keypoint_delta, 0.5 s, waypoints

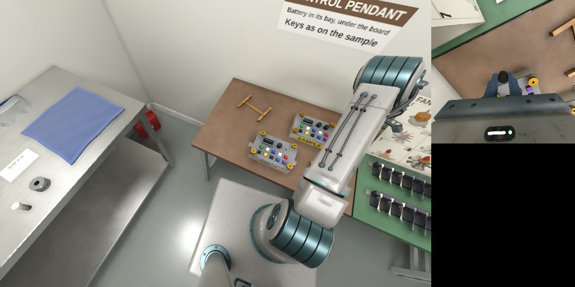R 631 697 426, 0 100 0, -70 0 -72, 21. Base. Camera 786, 0 88 47, 100 0 0

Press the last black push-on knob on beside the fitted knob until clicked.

R308498463484499487519499511 B500500500
